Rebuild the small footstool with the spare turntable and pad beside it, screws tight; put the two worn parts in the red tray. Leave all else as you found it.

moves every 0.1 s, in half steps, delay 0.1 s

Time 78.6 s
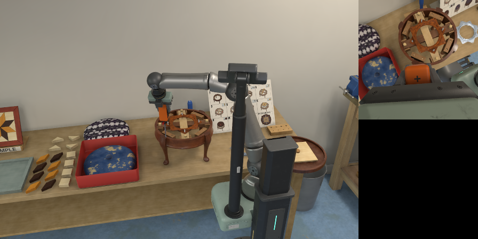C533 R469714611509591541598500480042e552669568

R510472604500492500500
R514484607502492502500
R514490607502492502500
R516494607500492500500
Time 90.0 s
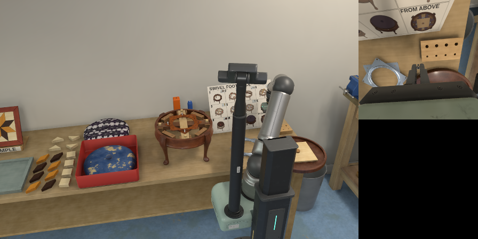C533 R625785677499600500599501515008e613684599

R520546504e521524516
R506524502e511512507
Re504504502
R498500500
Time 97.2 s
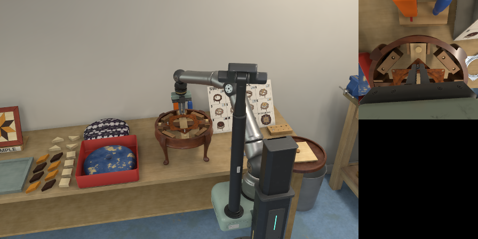C533 R490754666500600500599500516008e556686606

R539456505
R569460509
R595474511e559470479
R607492512
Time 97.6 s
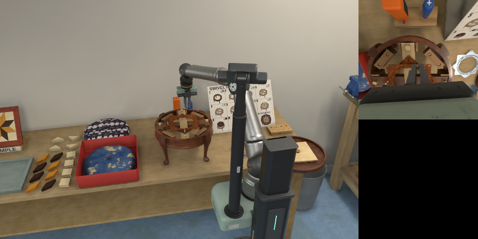C533 R501746668500600500599500517008e561682603

R611506513500502500500
R609512512
R609520512
R607526510
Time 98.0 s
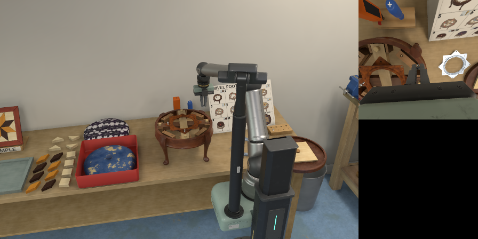C533 R525747670500600501599500516008e574676597

R607532510
R607532510
R607534510
R605534508e540498495
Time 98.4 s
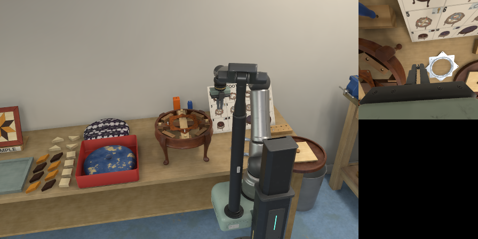C533 R549754673500600500599500516008e582673592

R605534510
R607534510
R605536508
R605536508500502500500
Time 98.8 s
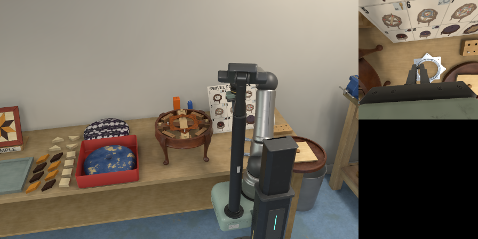C533 R572762674500600500599500516008e590673591

R605536508
R605534510
R605536510
R605536510
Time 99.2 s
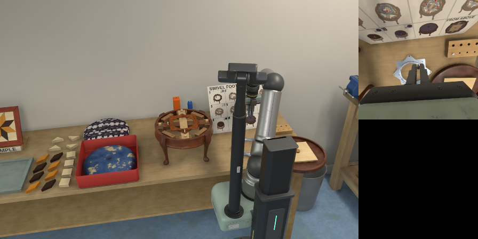C533 R595770676500600500599500515008e598675593

R605538508
R605538508e551526516
R605540508
R601544508
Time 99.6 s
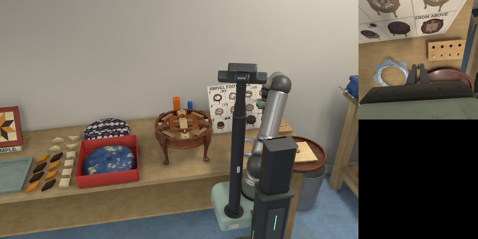C533 R618778678500600500599500515008e608680596

R593554509
R581560508
R552556504
R522546500
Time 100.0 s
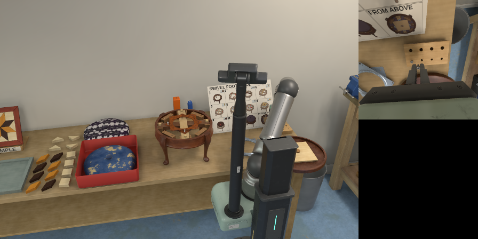C533 R637790680500600500599500515008e619688601

R506526502
hold
hold
hold
R500508500
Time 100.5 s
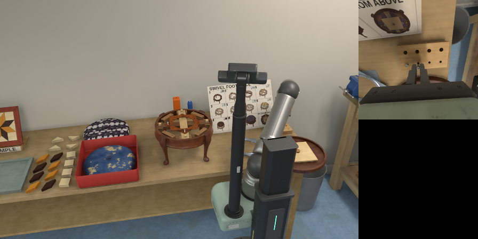C533 R639795680500600500599500515008e621691604

R500516500
R500518500
R498516500
R498510500
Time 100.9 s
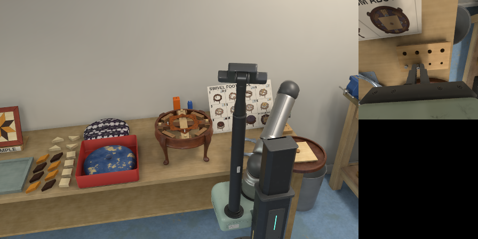C533 R639798680500600500599500515008e621692604

R500504500
hold
hold
R500500500500500500513
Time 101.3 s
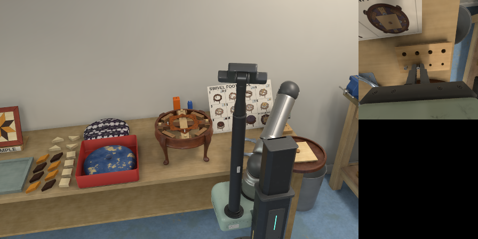C533 R639799680500600500599500515008e621693605

hold
hold
hold
R498496500
R496478500
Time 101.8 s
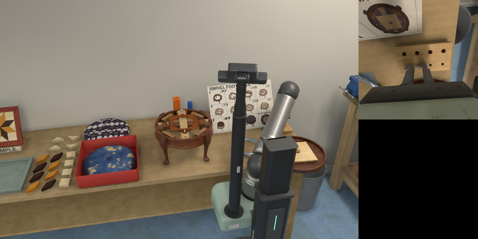C533 R639799680500600500599500515021e621693605

R490458497
R467442491
R439436487
R417440484
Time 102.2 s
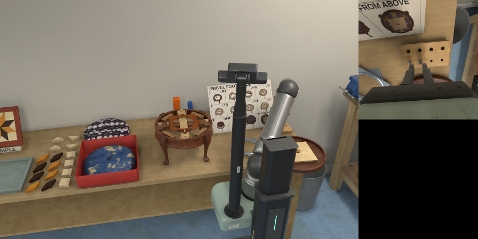C533 R636791679500600500599500515021e618688602

R406450479e457460467
R400456478
R400458478
R400460480
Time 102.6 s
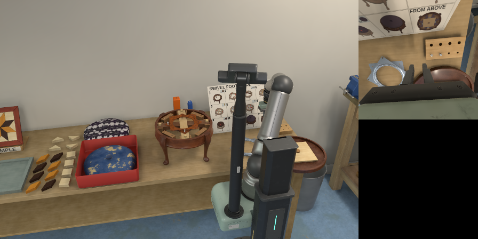C533 R616779675500600501599500515021e608679595

R400462478
R398462478
R398462478
R398464478
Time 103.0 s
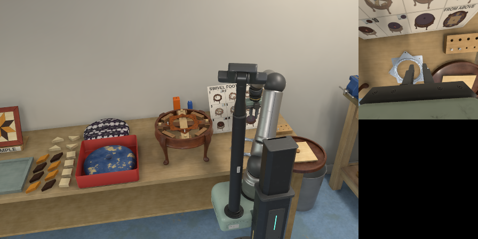C533 R593770670500600500599500515021e598673588

R398464478
R398464478
R400462478
R400462480
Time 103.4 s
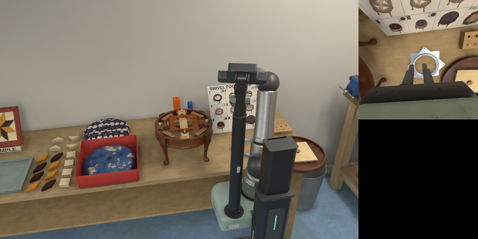C533 R571763665500600500599500515021e589669583

R398464478
R396466478
R398466478e480502506
R398470478
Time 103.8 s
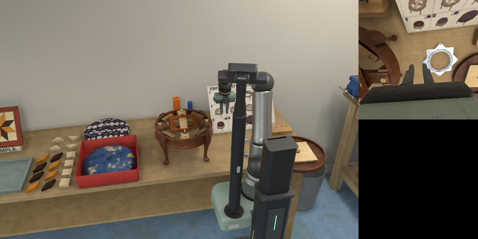C533 R548754660500600500599500515021e582668581

R396474478500498500500
R394480478
R394484478
R394488476
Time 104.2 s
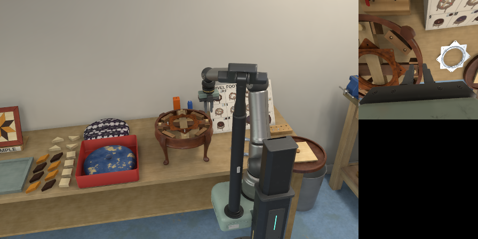C533 R525748655500600500599499516021e577669584

R394492476
R394494476
R392494476
R392496474
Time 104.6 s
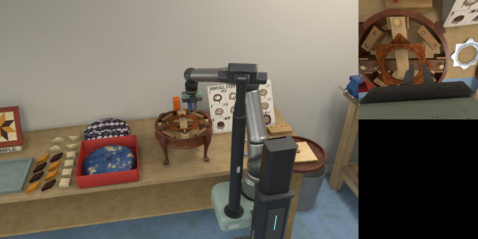C533 R502746650500600500599500516021e568673590

R394502476
R398514478e440538533
R408524481
R437532487
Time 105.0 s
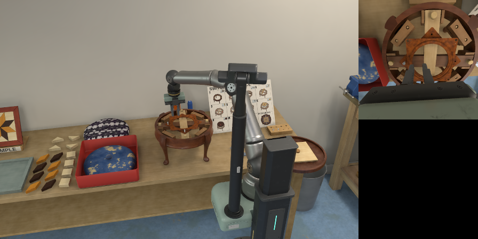C533 R479747645500600500599500516021e555680597

R467534491
R490522499
hold
hold
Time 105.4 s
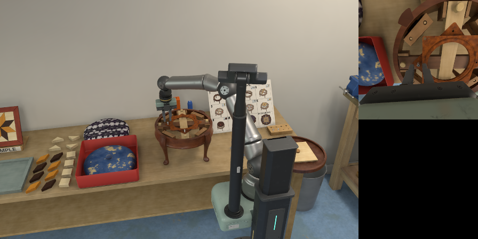C533 R469753643500600500599500516021e548685600

hold
R500508500
R500514500
R502518500
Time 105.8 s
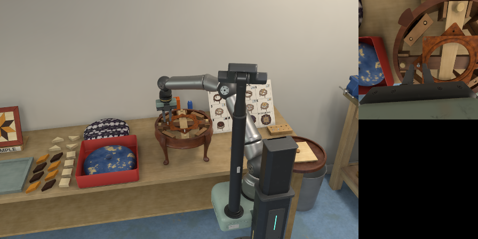C533 R469754643500600500599500516021e548685600

R502516498
hold
R500502500
R500500500500498500479
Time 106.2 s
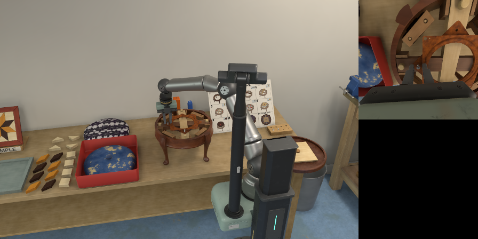C533 R470757643500600500599500516021e548685600

hold
R500500500500500500500
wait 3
R500498500
R500496500
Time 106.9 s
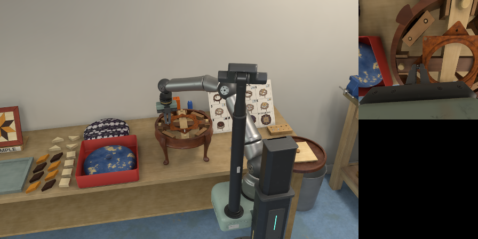C533 R470757643500600500599500516008e548685600

R500496500
R500496500
R500494500
R500490500
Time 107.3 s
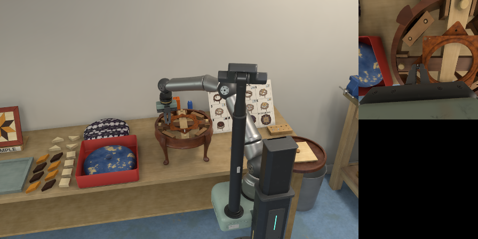C533 R470756643500600500599500516008e548685600

R502476500
R508462501
R535456507
R565460515
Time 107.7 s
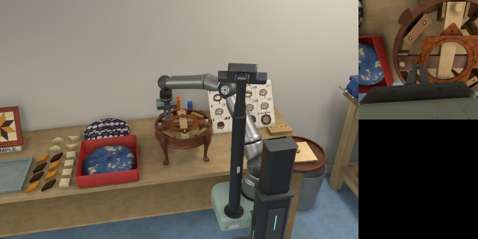C533 R470751643500600500599500516008e549684599

R588470521
R600484522
R606494524e564470475
R608498524
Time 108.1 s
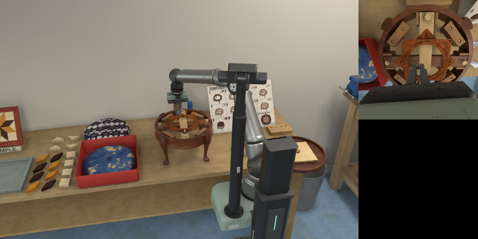C533 R488744647500600500599500516008e561676593

R606502524
R606502522
R606506524498502500500
R606510524
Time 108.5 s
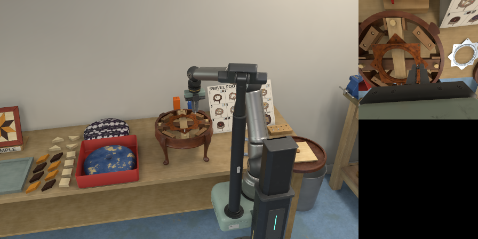C533 R512745652500600500599500516008e572671586

R606516524
R606520522
R604526522
R602528522
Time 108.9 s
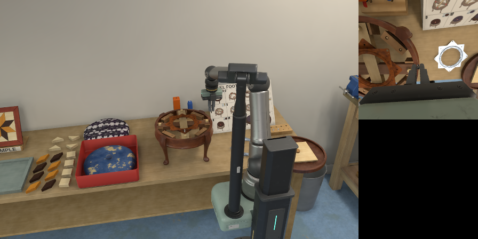C533 R535748657499600500599501515008e579668581

R600530522
R602532522e530502504
R602534522e533504508
R602534522e531506512
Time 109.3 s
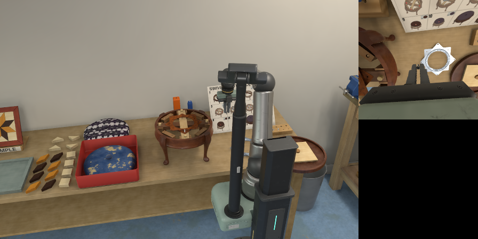C533 R558755662500600499599500515008e585668581

R600534522e531508514
R602534522
R602534522
R602532522
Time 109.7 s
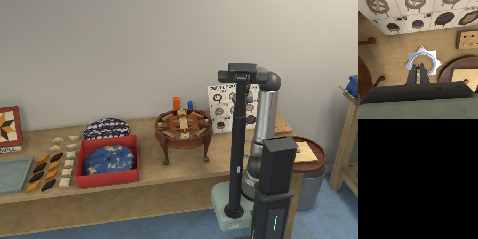C533 R580762667500600499599501515008e592670584

R602534522
R602534522502502500500
R600534522
R600534522
